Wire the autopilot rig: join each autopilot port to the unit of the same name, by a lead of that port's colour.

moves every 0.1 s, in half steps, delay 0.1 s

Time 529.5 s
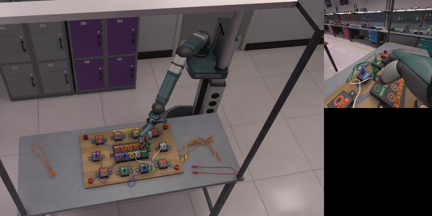C551 R516934526521576438409492459001t513535624i516558625m507544565e562845635

R487538502499504497500
R493524500
R496510500
hold
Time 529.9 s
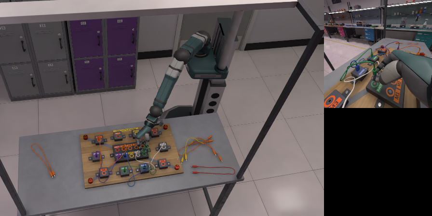C551 R513942527521574436407495463001t513535624i516558625m507544565e560851634

hold
hold
R502506501505502496500
R503512502508502491500
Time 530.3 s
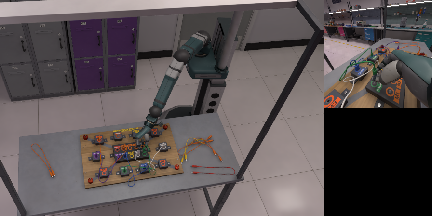C551 R513943527521574436407495463001t513535624i516558625m507544565e559851634

R505514503511502490500
R505514503511502490500
R504514500511504490500
R503514499511504490500
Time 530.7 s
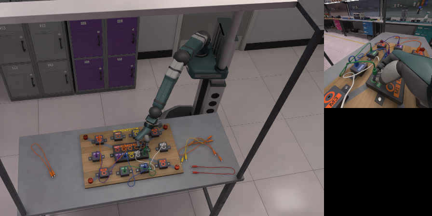C551 R514946528525577441406504465001t513535624i516558625m507544565e559853633

R502512501
R502508501
R500504500
R500502500
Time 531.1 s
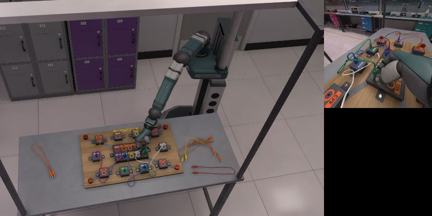C551 R514948528528578444406509466001t513535624i516558625m507544565e559855633

R501502503500500500500
hold
R499502502
R497502501
